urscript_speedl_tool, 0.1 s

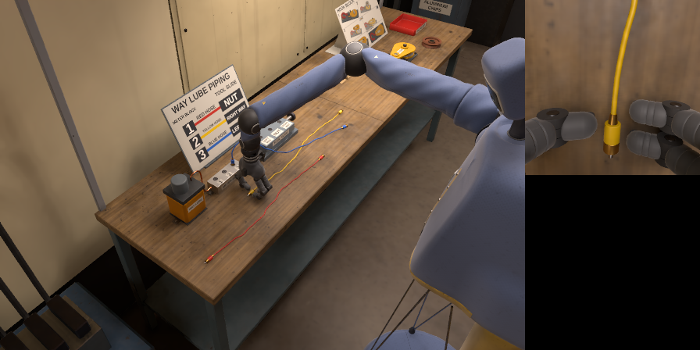R -70 1293 1286, 0 100 -1, 79 0 -62, 26, tips 0 -25 158, 15 24 160, -15 24 160. Base. Camera 1294, -2 68 73, 100 2 0

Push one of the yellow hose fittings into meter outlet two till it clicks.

speedl(in_tool([-0.008, -0.001, -0.012, 0.00, 0.00, 0.00]), a=5)
rq_move(221)
set_thumb([0.000, 0.042, -0.004])
set_index([0.000, -0.046, -0.003])
set_middle([0.000, -0.052, -0.004])
set_base([0.000, 0.000, 0.00])
